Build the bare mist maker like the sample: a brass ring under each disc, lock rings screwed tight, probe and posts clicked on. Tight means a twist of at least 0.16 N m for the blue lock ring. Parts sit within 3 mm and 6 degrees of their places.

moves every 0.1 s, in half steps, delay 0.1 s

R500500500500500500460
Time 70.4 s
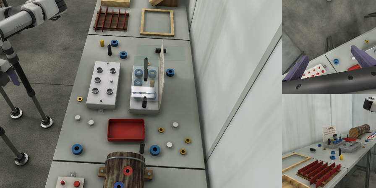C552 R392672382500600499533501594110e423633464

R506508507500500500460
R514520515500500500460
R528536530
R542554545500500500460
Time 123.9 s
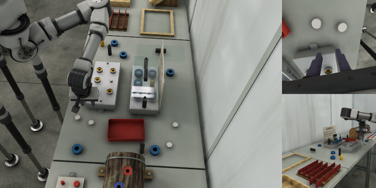C552 R450725412500597523400501499036e464650488

R451520455
R467514469
R484506485500500500500
hold
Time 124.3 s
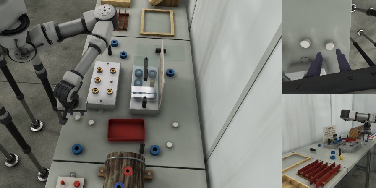C552 R440729404500597524400500499036e472653472

R500500500
hold
R500502500
R500516498
R497530497
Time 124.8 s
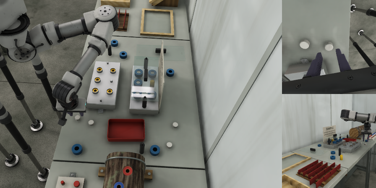C552 R440730403500597524400500499036e473653471

R498534499
R500530500
R500520500
R500510500
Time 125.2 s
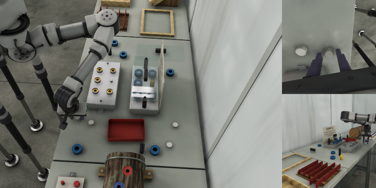C552 R440736403500597524400500499036e474656469

hold
hold
R500500500500500500483
hold
hold
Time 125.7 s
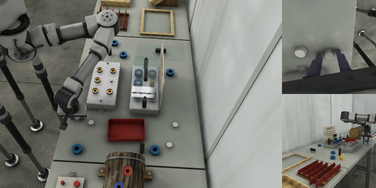C552 R440737403500597524400500499036e474657469

hold
hold
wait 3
R502484501
R508470506e492488518
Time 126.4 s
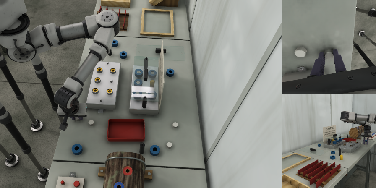C552 R440737403500597524400500499023e474657469

R524460521
R541454539
R554452552
R562452557
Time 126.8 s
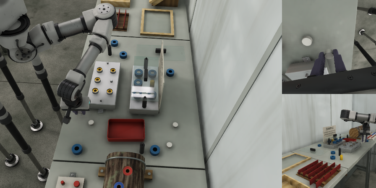C552 R445729408500597524400500499023e470652477

R565454560
R565456562
R567458561500500500500
R567464561
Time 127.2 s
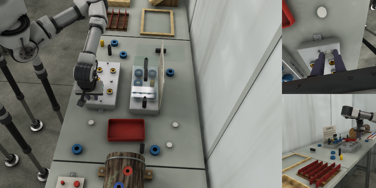C552 R458719420500597524400500499023e458646495

R562482559
R554500550
R535518532
R516528515e500522508
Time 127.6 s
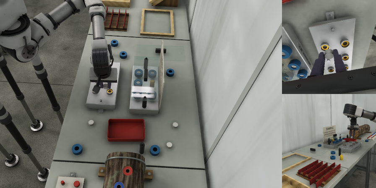C552 R472714433500597524400500499023e449645505

R505520503
hold
hold
R500500500
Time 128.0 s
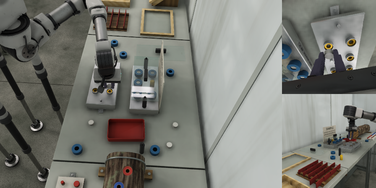C552 R474718435500597524400500499023e449648506

R500504500
R500516500
R500530500
R500528500
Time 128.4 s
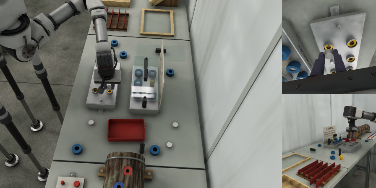C552 R474721435500597524400500499023e450648506

R500518500500500498500
R498510500
R498506500
R500504500
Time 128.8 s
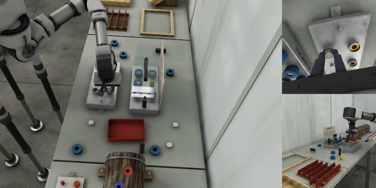C552 R474724435501597524400501499023e450651506

R502504500500500500510
R500502500500500500509
hold
hold
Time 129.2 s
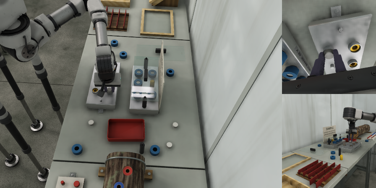C552 R474725435501597524400501499027e450651506

hold
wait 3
R500484498498500500500
R498470492498500500504
R489470474496500501500
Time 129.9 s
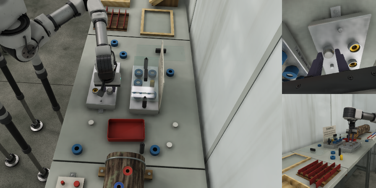C552 R474724435501597523400501499032e450650506

R477480450492500500500
R465498428487500499500
R459516418484500500500
R457528412482500501500
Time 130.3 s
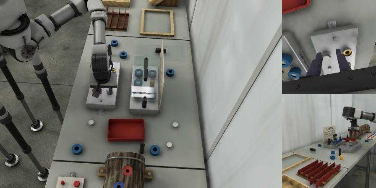C552 R469720425501598518400501499036e454650502

R459532411482500501500
R460530417484500502500
R463528427486500501500e536540454
R471522443490500501500e528530462
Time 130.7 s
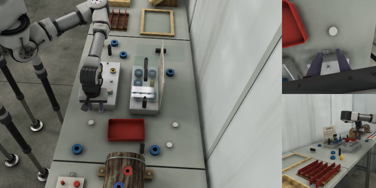C552 R460726406500600505400500499036e463656492

R482514461494500500500e519516468
R491506482
hold
hold
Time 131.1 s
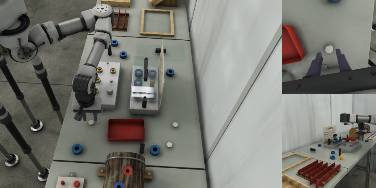C552 R456729397500600500400500499036e467661485

hold
R502516500
R502532500
R500534500
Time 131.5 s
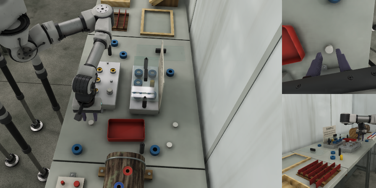C552 R456730397500600500400500499036e467661485

R500528500
R500518500
R500508500
hold
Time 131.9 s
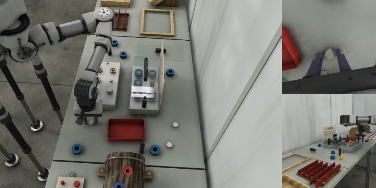C552 R456736397500600500400500499036e468664485

hold
R500500500500500500484
hold
hold
hold
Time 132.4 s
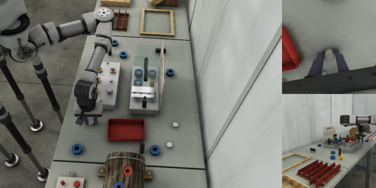C552 R456737397500600500400500499024e468665485

hold
hold
R500482500500500500496
R500462502
R508440515
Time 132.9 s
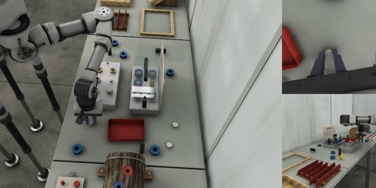C552 R456734397500600500400500499023e468664485

R516428531
R526434555
R536454576e442484579
R541476589e431500586
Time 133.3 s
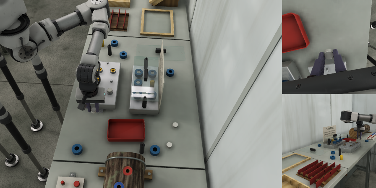C552 R460720406500600500400500499023e462656493

R541492597
R532498601500500500500
R520500604
R504500606500500500500
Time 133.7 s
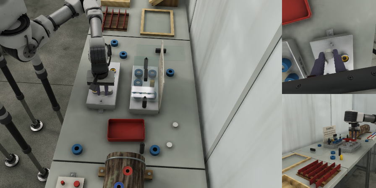C552 R468718427500600500400500499023e445657511

R492500607
R479500604
R470502602
R465502598
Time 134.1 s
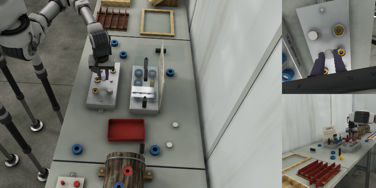C552 R465719450500600500400500499023e421658526

R467500589e389516526
R474500568e413512516
R483500548
R492500525
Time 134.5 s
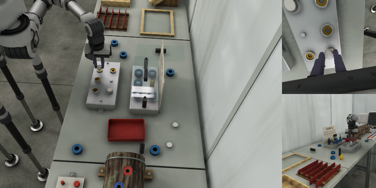C552 R459719467500600500400500499023e398661532

hold
hold
hold
R500514502
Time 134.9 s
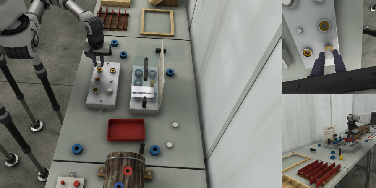C552 R458719469500600500400500499023e394660532

R500526502
R502524500
R502516500
R500512500
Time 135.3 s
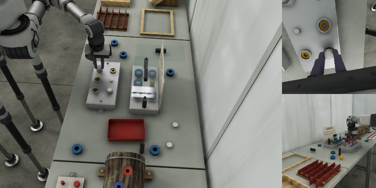C552 R459723470500600500400500499023e394662532

R500508500
R500506500
R500506500500500500510
R500504500500500500509
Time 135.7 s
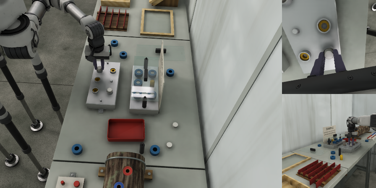C552 R458725470500600500400500499023e394663532

hold
hold
hold
hold
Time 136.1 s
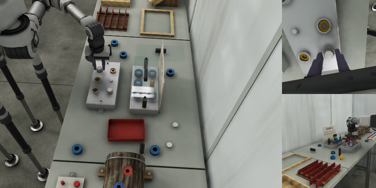C552 R459725470500600500400500499032e394663532

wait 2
R501482498
R503464489498502499504
R512462458496506499500
R522470424494508501500
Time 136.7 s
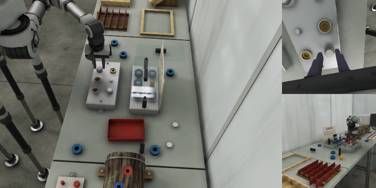C552 R459721469501600500400501500032e395662532

R529488402492512502500
R531504393490514501500
R530512389490514501500
R530512389488514501500
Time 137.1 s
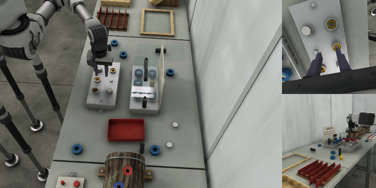C552 R464718449500600494400500508036e416661528

R530512389488516501500
R530514391488516501500
R530514391486518501500
R530514389486518503500
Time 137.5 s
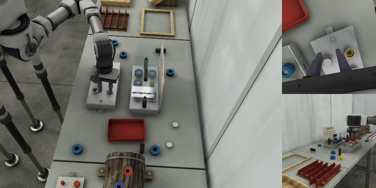C552 R471721425497599486402500519036e439664517

R530514389488518503500e582532426
R530514389488516503500
R530512391488516503500
R528512392488516503500
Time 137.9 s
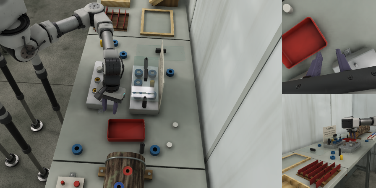C552 R477723401492597478405499532036e457670500

R528514392488516503500
R530514391488514503500
R529512396490512502500
R527510402492510502500
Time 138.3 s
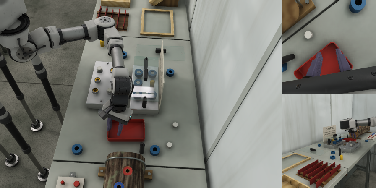C552 R484726377486595472410499543036e469675481

R522508424494508501500
R518506448496506501500
R510502475
hold
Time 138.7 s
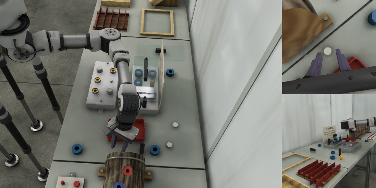C552 R488728360482593469413499549036e475677465

hold
hold
hold
R500518500
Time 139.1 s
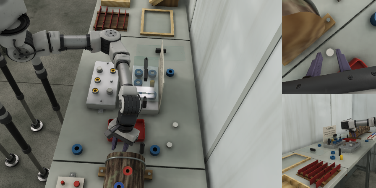C552 R489728360482593469413500549036e475677464

R500534500
R500538500
R500530500500500498500
R500520500
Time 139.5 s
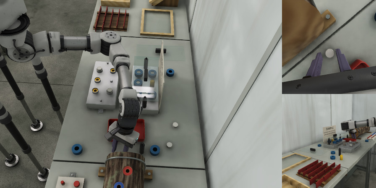C552 R489734359482593468413500549036e475680464

R500510500
hold
hold
R500500500500500500484
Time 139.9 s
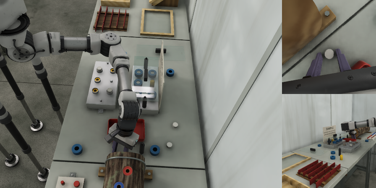C552 R489737359483593468413501549036e474681464

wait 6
R500500500500500500496
hold
hold
R498482500
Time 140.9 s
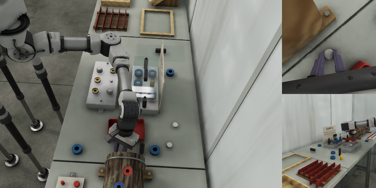C552 R489737359483593468413501549023e474681464

R499462504
R498440517
R496428534
R492434560
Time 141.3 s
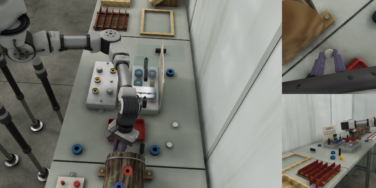C552 R488729361483593468413501549023e475677466

R490452583500500502500e475486572
R490474598e464500585
R487490602e456506587
R487498604
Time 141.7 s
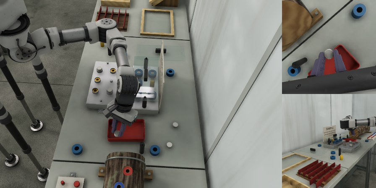C552 R486719378483593468413501549023e469674481

R488500606
R488502606
R487502604
R487500604
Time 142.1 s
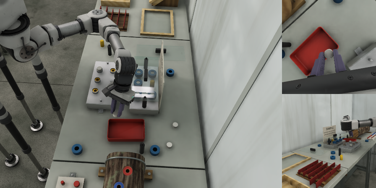C552 R484718401483593468413501549023e457675500

R487500604
R487500604
R487500604
R488500606
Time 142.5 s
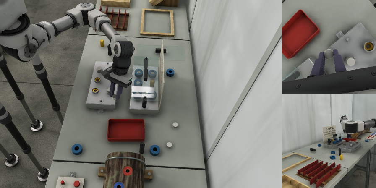C552 R481718423483593468413501549023e441676515

R488500606500500502500
R487500604
R489502604
R488500600
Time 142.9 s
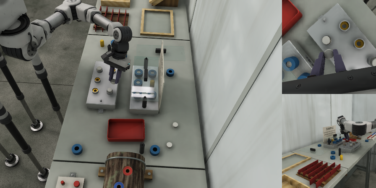C552 R478718446483593468413500549023e423677525

R489500594500500500500
R491500572
R496500549
R498500523
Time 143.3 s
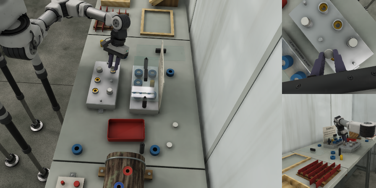C552 R475719466483593468413501549023e409678529

hold
hold
hold
hold
R500516502
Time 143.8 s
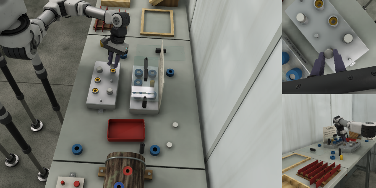C552 R475719469483593469413500549023e408677530

R501530504
R502526501
R502516500
R500508500
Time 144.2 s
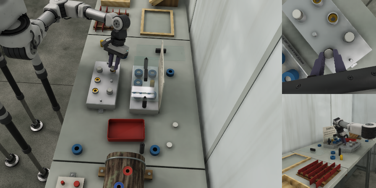C552 R475723469483593469413500549023e407680530

R500506500
hold
R500504500500500500510
R500504500500500500509
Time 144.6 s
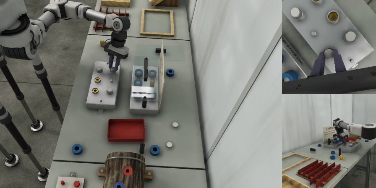C552 R475724469483593469413500549023e407680529

hold
hold
hold
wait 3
R500488500
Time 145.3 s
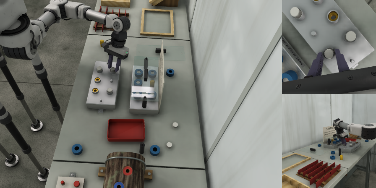C552 R476725469483593469413500549032e407680529

R500476500
R500464500
R500456500
R500460500
